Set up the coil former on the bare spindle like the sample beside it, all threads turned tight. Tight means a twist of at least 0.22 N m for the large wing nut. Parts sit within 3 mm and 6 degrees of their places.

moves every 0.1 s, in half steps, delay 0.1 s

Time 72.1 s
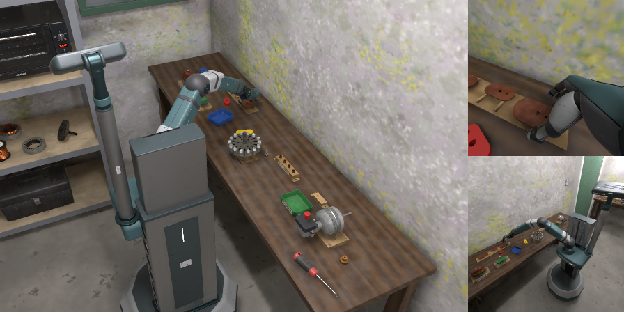C538 R515796740479587545591500542050t515502624i515591626m506544574e460714633

R500522500t500505500i500496500
R500518500t500505500
Rt500505500i500496500
Rt500504500i500496500
Rt500504500i500496500
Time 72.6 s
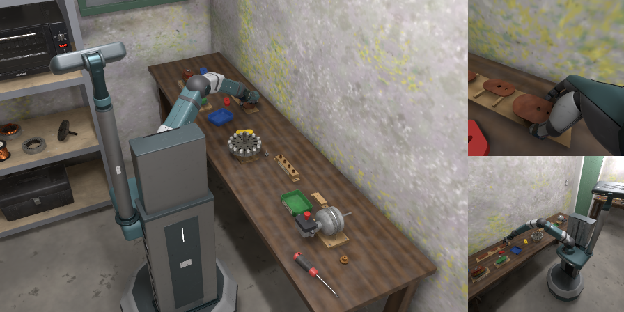C538 R515800740479587545591500542040t515510624i515586626m506544574e460715634

Rt500504500i500496500
R500500500i500496500
Rt500501500i500498500
Rt501506500i501493500m500500499
Rt501512499i501488499m500500497
Rt501514498i501486498
Rt501516498i501485498m500500497
R500496500m500500497
R499478499m500500497
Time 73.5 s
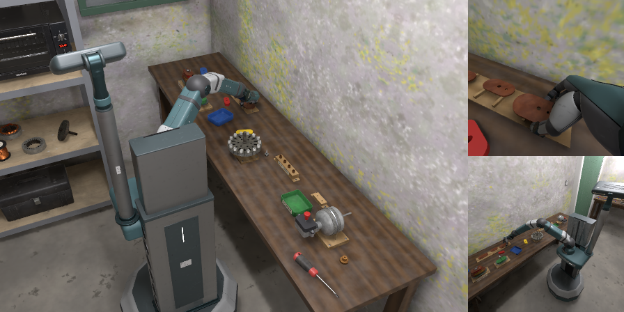C538 R515800740479587545591500542034t515513624i515581625m506544571e460715634

R499460492m500500497
R499456459500504500500
R497458425500506500500m500500497
R493460403500508500500
R488462396500508500500
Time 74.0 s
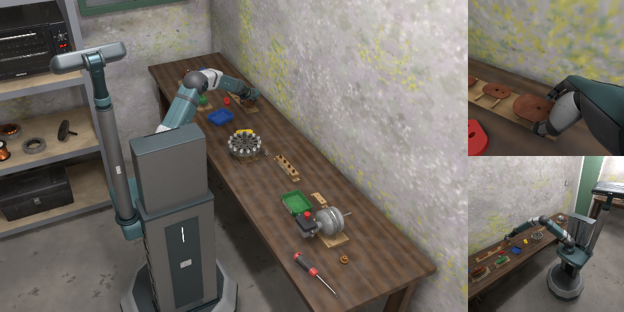C538 R515792732480586546592500540034t515513624i515581625m506544567e458707627

R486464392500508500500m500501498
R483464392500508500500
R481464392500508500500
R479462394500508500500
R476462394500510500500
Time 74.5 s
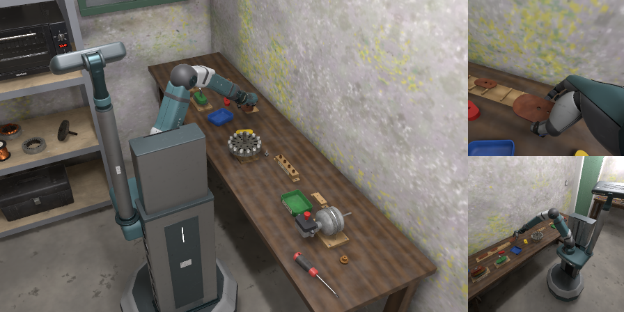C538 R511782704485586549594498533035t515513624i515581625m506545564e448690607

R474464397499510501500
R474468408499508501500
R477474426499506499500
R487484457
hold
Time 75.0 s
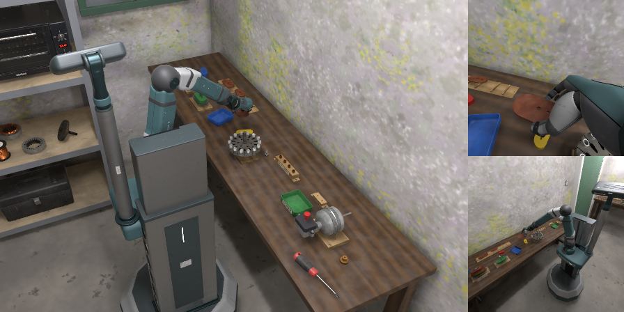C538 R505773679489586550597498525035t515513624i515581625m506545564e435681588

R501502499499500501500
hold
B501500500
R500498500 B507500503
B519500508
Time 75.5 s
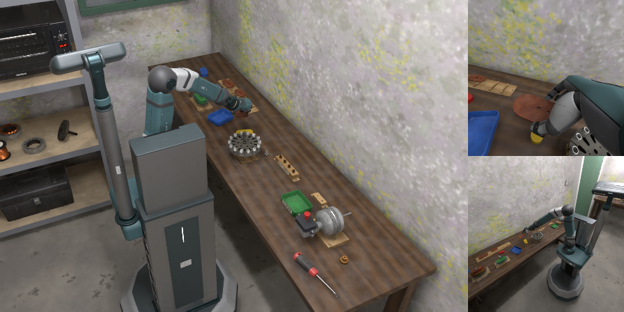C538 R504773677489586550597498525035t515513624i515581625m506545564e434681586

B534500515
B546501520
B555501524
R499500501 B561501525
B563501525
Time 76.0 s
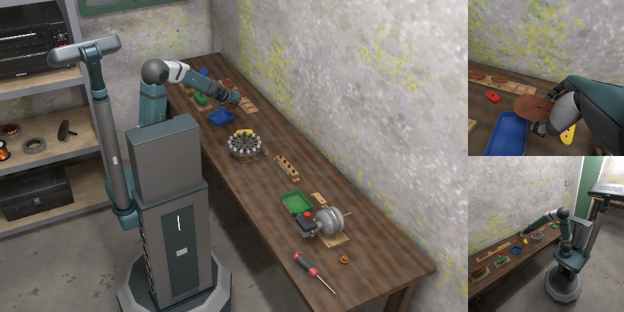C538 R489773698486586549595498530035t515513624i515581625m506545564e424681603

B561502526
B556501524
B548501519
R501500499 B536501515
B522500510
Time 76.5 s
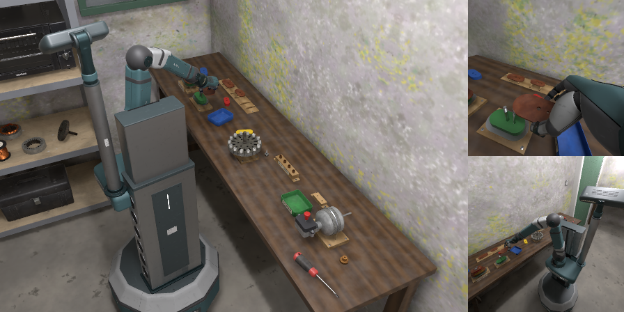C538 R462773730482586548592498539035t515513624i515581625m506545564e406681629

hold
hold
hold
hold
hold
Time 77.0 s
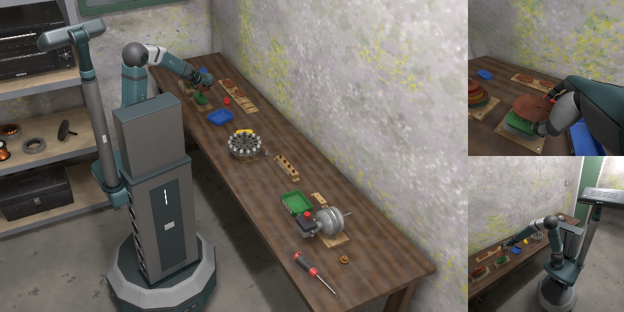C538 R457773735481586547592498540035t515513624i515581625m506545564e402681634

hold
R499500501
R493502517500498503500
R486502533502498504500
R487504536502498504500
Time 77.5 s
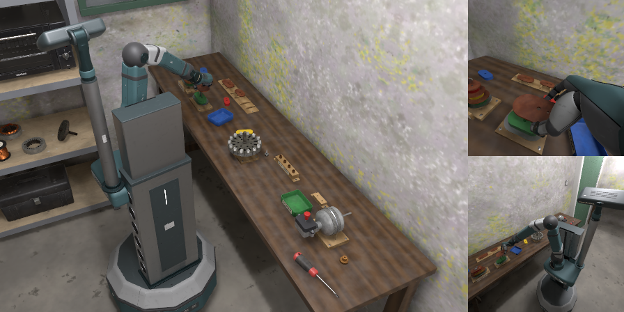C538 R456773736480586547591499541035t515513624i515581625m506545564e403681635

R488506529502498504500
R491510519
R495512509
R497508503
hold
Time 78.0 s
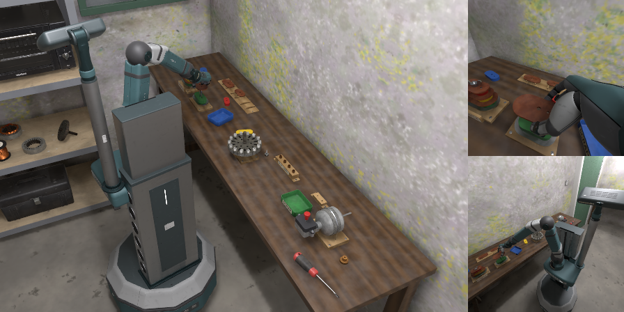C538 R454775743477585548591501542035t515513624i515581625m506545564e405682639

hold
hold
R499504499
R499508499
R500512500501500499500
R500512500
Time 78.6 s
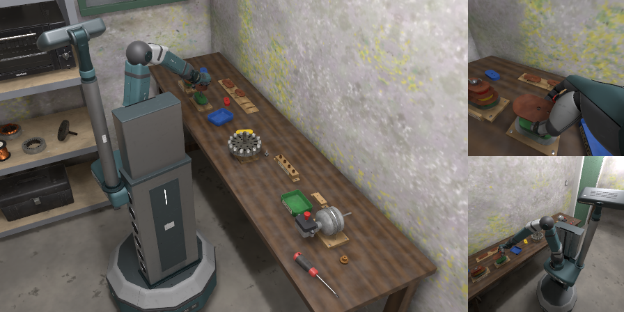C538 R454776743477585548591501542035t515513624i515581625m506545564e405682640

R500514500
R500514500
R500514500
R500514500
R500512500
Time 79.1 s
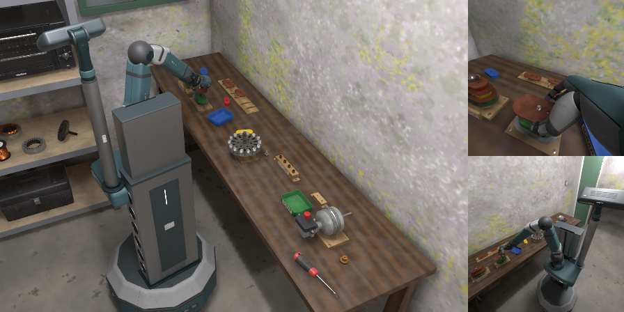C538 R454780743478584549591500542035t515513624i515581625m506545564e406683642

R500508500
R500504500
hold
hold
hold
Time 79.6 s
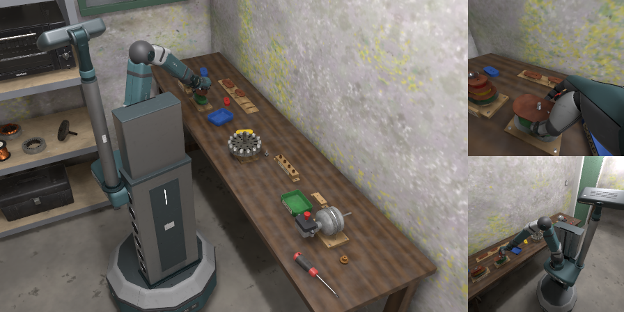C538 R454782743478585549591500542035t515513624i515581625m506545564e407683643

R500510500
R500520500
R500526500
R500524500
R500524500
R500522500
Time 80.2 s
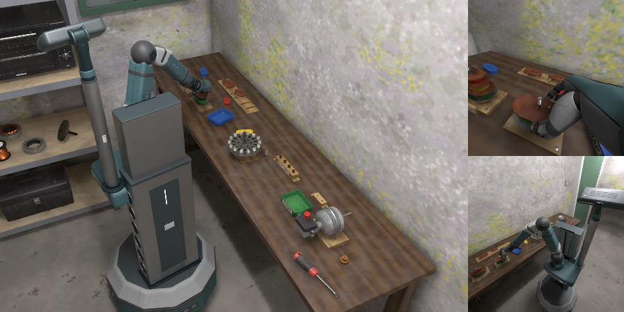C538 R454786743478585549591500542035t515513624i515581625m506545564e408684646

R500520500
R500516500
hold
hold
hold
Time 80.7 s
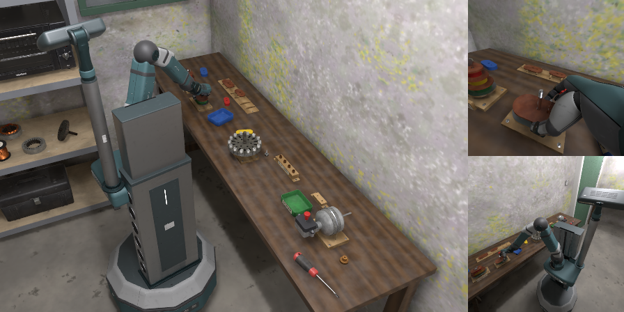C538 R454791743478584549591500542035t515513624i515581625m506545564e410686649

Rt500508499i500493499
R500498500t500499500i500499500
Rt500498500i500502500
R500492500t500496500i500504500
R500470500t500491500i500510500m500499503
R503448497t500491500m500499506
R522440482499506499500t500494500i500505500m500499507
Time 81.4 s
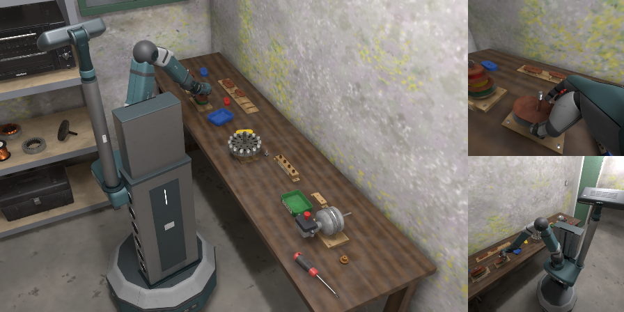C538 R454788743478585549591500542042t515508624i515586625m506544564e409685647

R546446466499510499500m500500506
R566466446497514497500m500500505
R578484433496518496500
R582492425494520498500
R581492420496520496500
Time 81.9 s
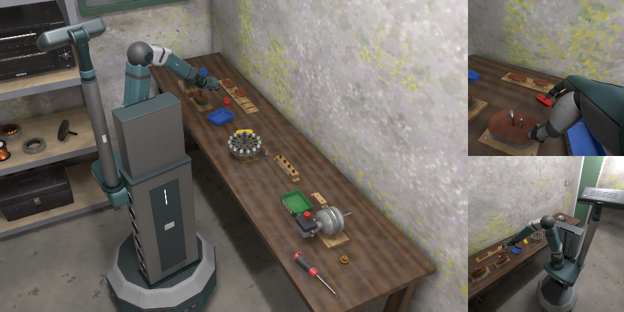C538 R466777732484586549594499533050t515502624i515591625m506543573e406682638

R578492414496520496500
R575492409494520498500
R571492405494520498500
R566494404494520498500
R562494400494520498500
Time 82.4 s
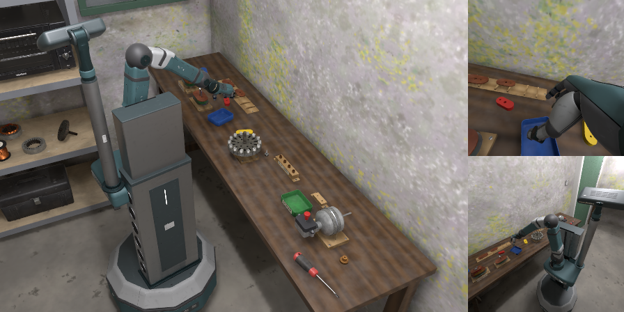C538 R486775711494588547599498515050t515502624i515591625m506543574e406681631

R557492396494520498500
R551492393494520498500
R547492392494520498500
R543492388494520498500
R537492389493520499500
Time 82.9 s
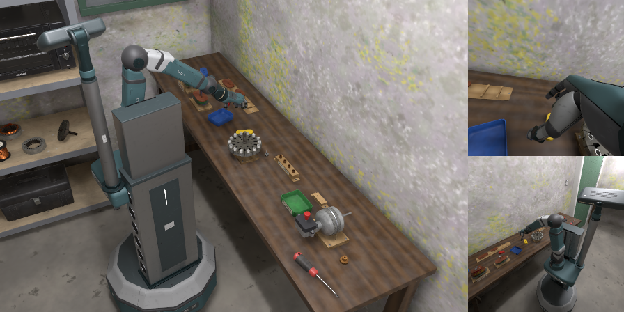C538 R500773685504590543600496497050t515502624i515591625m506543574e403680626

R528494399493518499500
R522496418496516499500
R514498448
hold
R501500493
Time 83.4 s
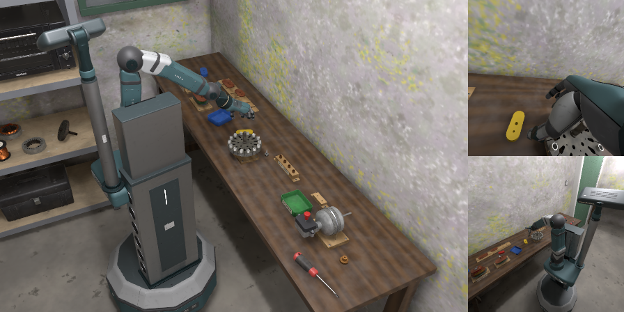C538 R506771663511592539598495483050t515502624i515591625m506543574e400680623

hold
R501502499499500501500t500505500i500495500
R506520508495498514500
R511538521492498527500t500505500i500495500
R514548526491496535500t500502500i500499500
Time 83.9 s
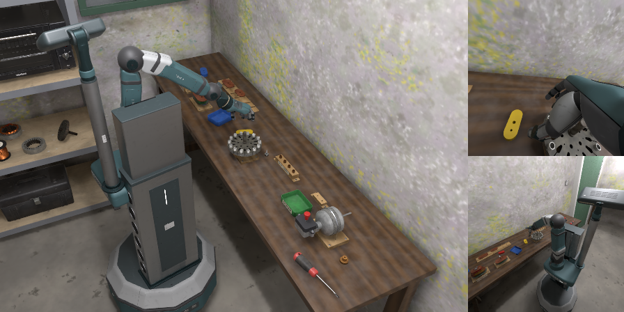C538 R507773663508593537599499483045t515505624i515587625m506543574e402680624

R513550528489496536500t501506500i501494500m500500499
R512550526489496536500t500502500i500497500m500500501
R512550526491498532500t501508500i501492500m500500499
R508546521493498523500t500499500i500502500m500500501
R505540512495498514500
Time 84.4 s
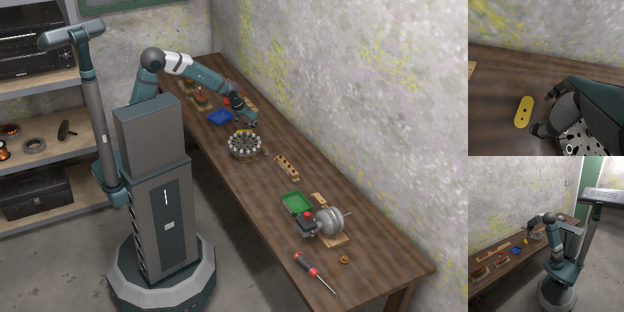C538 R509786669477593528595528485037t515511624i515582625m506543574e421685631

R502524504
hold
R500500500500500500500
hold
hold
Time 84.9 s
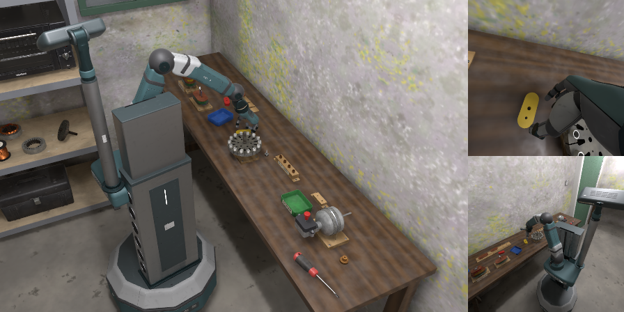C538 R509792671470592526593534485040t515509624i515584625m506543574e427687633

R500518500
R500536503
R499534507
R498520511500498500500
R499508523500496500500
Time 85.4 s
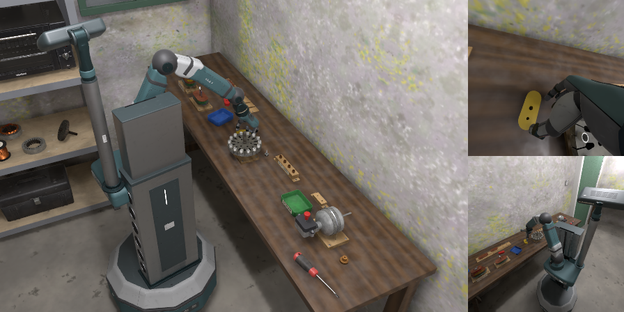C538 R510797672470592526593534485040t515509624i515584625m506543574e430688634

R501504535500492500500
R497502540500492500500
R492500536500492500500
R486500533500492500500
R486500531500494500500
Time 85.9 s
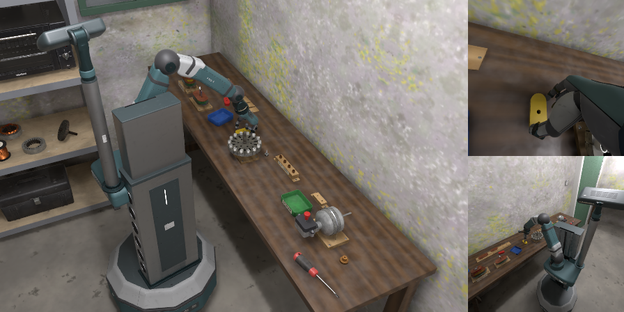C538 R509798679469592524593534491040t515509624i515584625m506543574e431690637

R490500520500496500500
hold
hold
hold
hold
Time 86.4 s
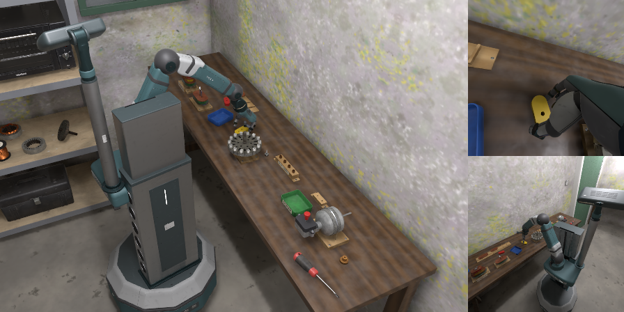C538 R507798683468592523594534494040t515509624i515584625m506543574e431690639

R492502512500498500500
R486502522501494499500
R482502527500494500500
R480500525500494500500
R477500523500494500500
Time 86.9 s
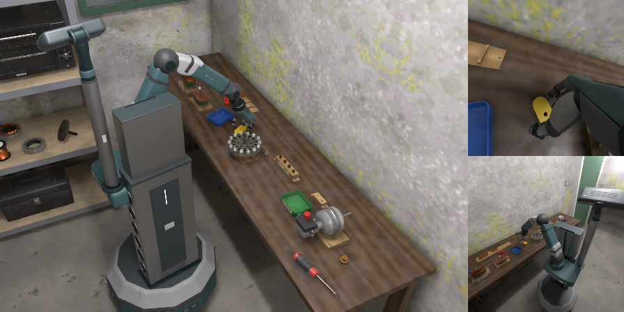C538 R505798687468592522594534497040t515509624i515584625m506543574e430690640

R476500519500494500500
R488498511
R500492506
R506474502
R504458498501502499500
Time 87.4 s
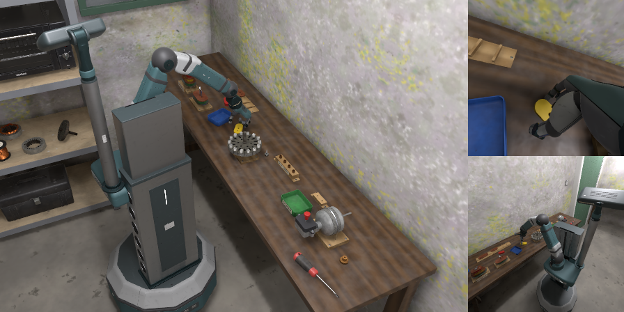C538 R501798690467592521594534500040t515509624i515584625m506543574e428689640

R500462482508506488500
R498476466514512478500
R497482458520516472500
R497484458518516471500
R496486459518514471500
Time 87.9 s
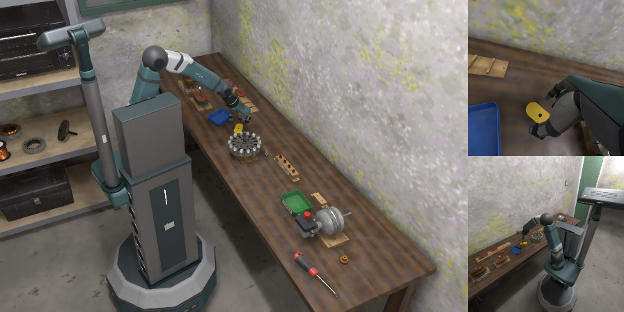C538 R502790685482593531598521495040t515509624i515584625m506543574e419684634

R496486462517512472500
R496488465514512475500
R497490470512510481500
R497496482506506490500
hold
